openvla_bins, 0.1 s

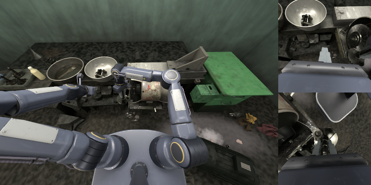R -128 20 731, 1 70 72, -57 59 -57, 23. L -324 -30 686, 12 -13 98, 98 14 -10, 0. Base. Head 0 56. Camera 848, 0 -56 -83

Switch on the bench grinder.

128 128 129 128 128 128 0 128 128 128 128 128 128 0 128 128 128 128 128
